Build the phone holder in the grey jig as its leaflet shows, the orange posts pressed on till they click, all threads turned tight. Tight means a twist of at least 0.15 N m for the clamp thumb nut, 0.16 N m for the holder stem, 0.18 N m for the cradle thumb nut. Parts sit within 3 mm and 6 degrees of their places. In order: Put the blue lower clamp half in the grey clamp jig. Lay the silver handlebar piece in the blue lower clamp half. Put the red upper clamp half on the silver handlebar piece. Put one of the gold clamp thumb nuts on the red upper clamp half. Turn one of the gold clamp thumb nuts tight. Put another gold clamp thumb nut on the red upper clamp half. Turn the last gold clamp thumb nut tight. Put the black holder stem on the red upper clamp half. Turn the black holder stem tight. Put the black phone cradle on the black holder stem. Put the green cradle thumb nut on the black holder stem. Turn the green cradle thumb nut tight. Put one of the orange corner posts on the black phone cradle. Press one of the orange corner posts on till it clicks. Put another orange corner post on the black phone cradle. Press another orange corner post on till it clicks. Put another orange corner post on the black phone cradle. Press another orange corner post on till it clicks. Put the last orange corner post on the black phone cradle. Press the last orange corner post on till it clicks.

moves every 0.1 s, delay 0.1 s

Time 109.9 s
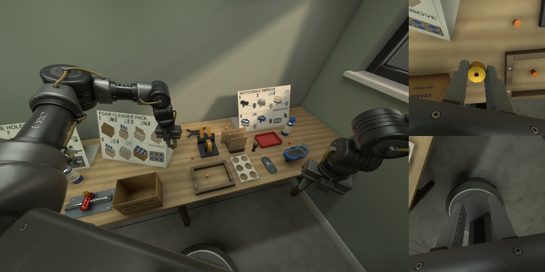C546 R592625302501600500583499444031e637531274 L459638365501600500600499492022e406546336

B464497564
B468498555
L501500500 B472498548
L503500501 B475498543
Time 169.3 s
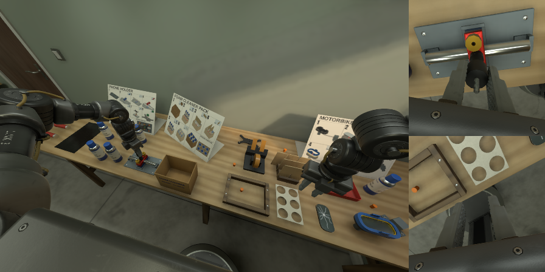C546 R593625301500600500583500444031e639532272 L407659369500600500562500422025e381555326

L500501499499557500500
L500501499499558500500
L500501499499558500500
L500501499499553500500
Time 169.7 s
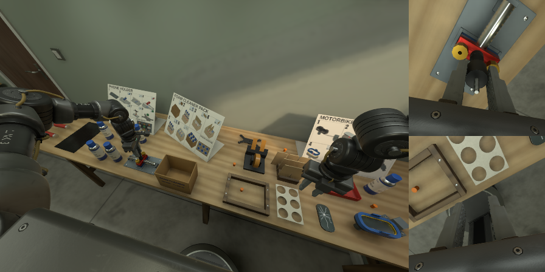C546 R593625301501600500583500444031e639531272 L407659369500600500480500402025e381554326

L500501500499533500500
hold
L500501500500502500500
hold
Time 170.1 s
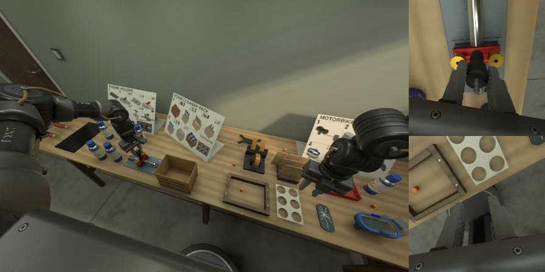C546 R593625301500600500583500444031e639531272 L407659369500600500444500417025e381552326

hold
L500501500499499500511
hold
hold
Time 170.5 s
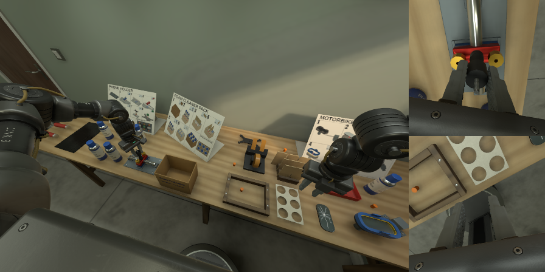C546 R593625301500600500583500444031e639531272 L407659369500600500443500418037e382553326

hold
L500499500500496500500
L500499500500477501500
L500499500500456501500
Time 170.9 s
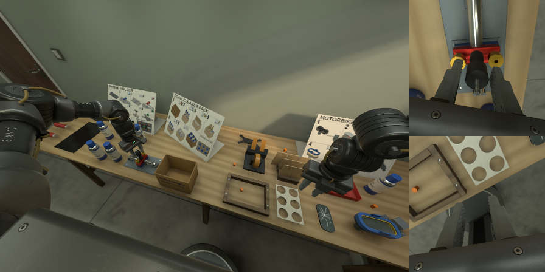C546 R593625301501600500583500444031e639531272 L407659369500600499449499414036e382553326

L500500500500445500500
L500500500501444500500
L499499500501443501500
L499499499500443501500
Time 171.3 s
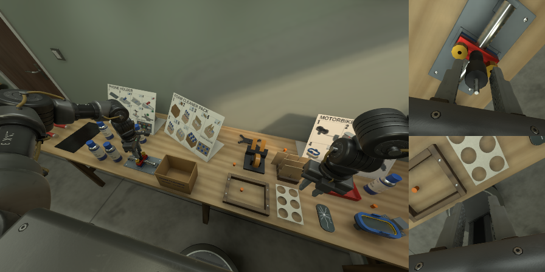C546 R593625301501600500583500444031e639531272 L407659369500600500527500404036e380557325

L500500500500444500500e498504497
L500500500500443500500
L500500500500444500500
L500500500500443501500
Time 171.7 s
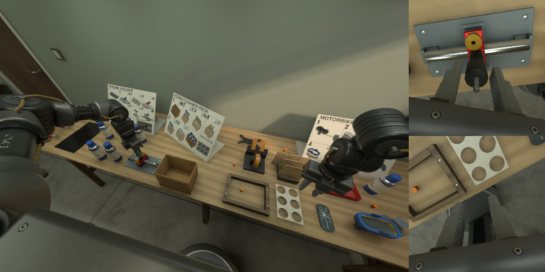C546 R593625301500600500583500444031e639531272 L407659369500600499590500456036e379560324

L500500500501443501500
L500500500501444501500
L500500499500443500500
L501499500500443500500e499502498
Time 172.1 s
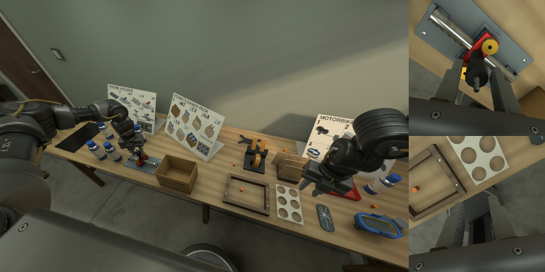C546 R593625301500600500583500444031e639531272 L407659369499600500592501539036e378563323

L500500500500444500500
L501500500500444500500
L500500500500444501500
L500500500500443501500
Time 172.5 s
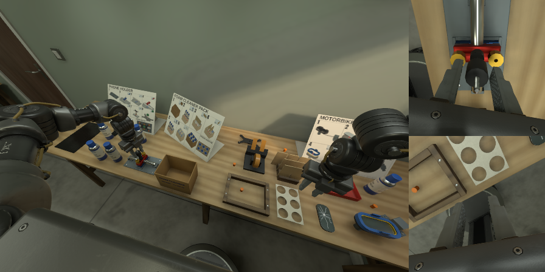C546 R593625301500600500583500444031e639531272 L407659369500600500533500595036e378565322

L500500500500443500500
L500500500500444500500
L500500500500444501500e500503499
L500500499500443501500
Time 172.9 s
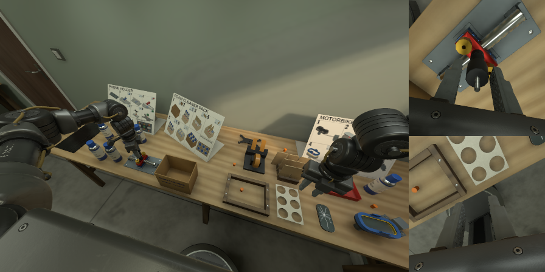C546 R593625301501600500583500444031e639531272 L407659369500600499450500586036e377568322

L501499500501444500500e500499501
L500500500501444500500
L500500500500444500500
L499500499500444500500e499504498
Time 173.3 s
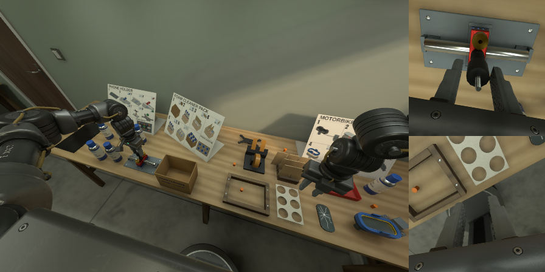C546 R593625301500600500583500444031e639531272 L407659369499600500402499520036e377569321

L500500500500444500500
L500500500500448500500
L500500500500466500500
hold
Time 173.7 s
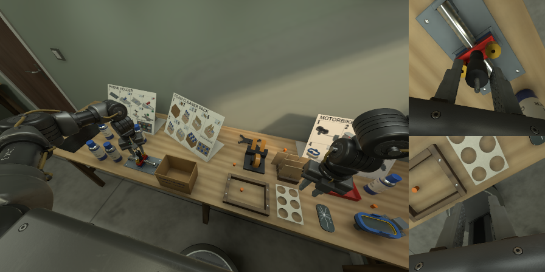C546 R593625301501600500583500444031e639531272 L407659369500600500416500445036e377571321

hold
hold
L501499500500500500464
hold
L500500500
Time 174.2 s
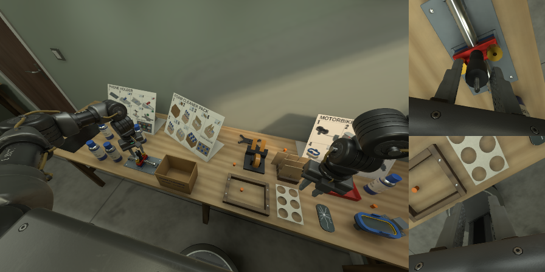C546 R593625301501600500583500444031e639531272 L407659369500600499419500442030e377571321

hold
hold
hold
L500500500500513500500
L500500500500537500500e500495501
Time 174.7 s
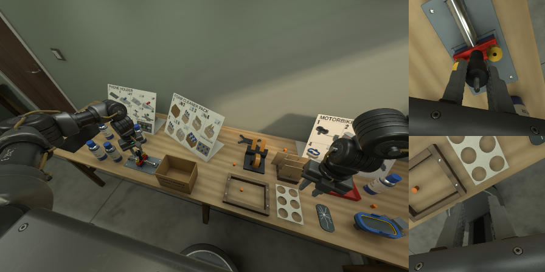C546 R593625301500600500583500444031e639531272 L407659369500600500418500443025e377571321

L500500500500554500500
L500500500500558500500
L501500500500559500500e500493501
L501500500500559500500
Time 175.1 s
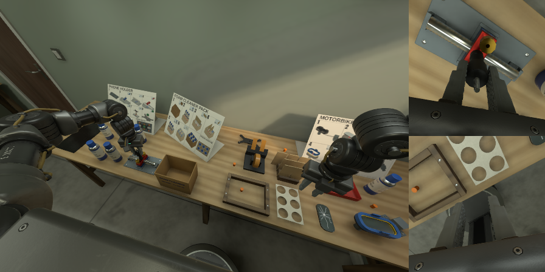C546 R593625301501600500583500444031e639531272 L407659369500600500402500518025e377568321

L501500500500560500500
L501500500499560499500
L501500500499559499500e502492503
L501500500499559499500
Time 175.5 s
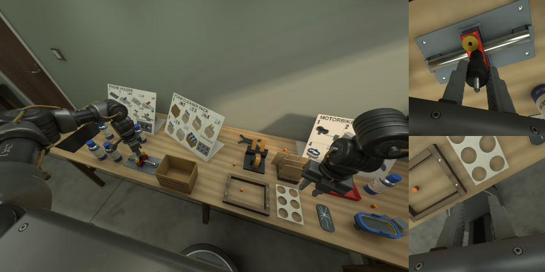C546 R593625301501600500583500444031e639531272 L407659369499600500452500588025e378565322

L501500499499559499500
L501500499499560499500
L501500499499560499500e502492503
L501500499499560500500
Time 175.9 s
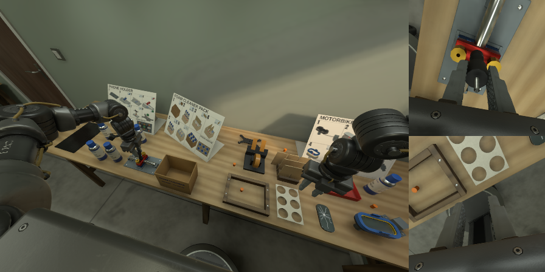C546 R593625301501600500583500444031e639532272 L407659369500600500538500593025e378563323

L501500499499560500500
L501500499499560500500
L501501499499559499500
L500501499499559499500e504490505
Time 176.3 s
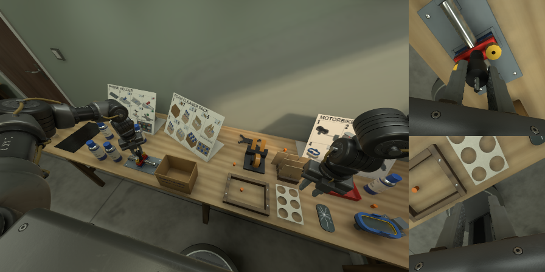C546 R593625301501600500583500444031e639531272 L407659369499600501596501528025e379560324

L500501499499559500500
L501500499499560500500
L500500499499560500500
L500501499499560500500
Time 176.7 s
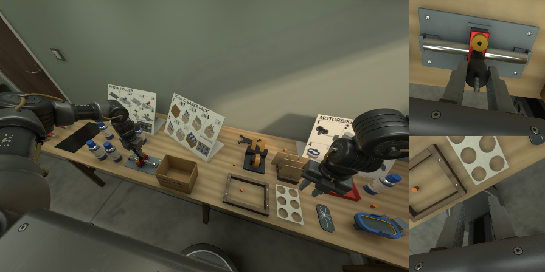C546 R593625301500600500583500444031e639532272 L407659369500600500582501443025e380556325

L500501499499559500500
L500501499499560500500e503498502
L500501499499559500500
L500501499499559500500
